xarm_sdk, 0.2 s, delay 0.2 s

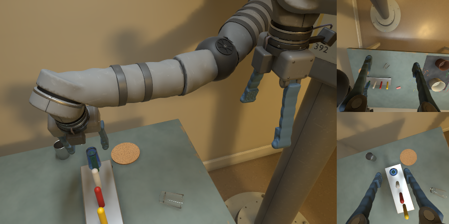R 668 -317 940, -21 -35 -91, -86 51 0, 68. L 416 -7 1089, 0 0 -100, 48 88 0, 124. Camera 827 177 1438, -51 -58 -63, -76 66 0
right.set_servo_cartesian([668.0, -317.5, 939.6, 179.8, -23.9, -120.3])
right.set_gripper_position(464)
left.set_servo_cartesian([416.0, -6.8, 1089.5, -180.0, 0.0, 151.2])
left.set_gripper_position(850)

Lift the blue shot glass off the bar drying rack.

right.set_servo_cartesian([664.8, -322.4, 922.5, 179.7, -24.0, -120.2])
left.set_servo_cartesian([416.0, -6.8, 1089.4, -180.0, 0.0, 151.2])
